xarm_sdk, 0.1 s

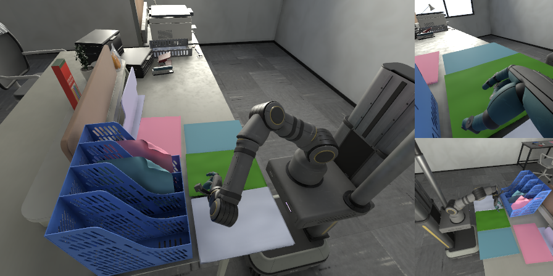R 488 -9 49, 52 -57 -64, -75 -67 0, 39, tips 13 4 105, 13 75 106, 5 36 62. Camera 573 419 687, -16 -71 -69, -98 20 2
arm.set_servo_cartesian([487.7, -9.4, 49.0, -179.7, -50.5, -48.5])
arm.set_gripper_position(413)
arm.move_thumb(12.9, 3.8, 104.7)
arm.move_index(13.0, 74.8, 105.7)
arm.move_middle(4.7, 36.3, 62.2)

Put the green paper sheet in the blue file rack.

arm.set_servo_cartesian([500.0, -18.9, 22.8, -179.6, -50.6, -48.7])
arm.set_gripper_position(411)
arm.move_thumb(12.7, 4.4, 104.7)
arm.move_index(12.6, 74.5, 105.7)
arm.move_middle(4.7, 36.3, 62.3)
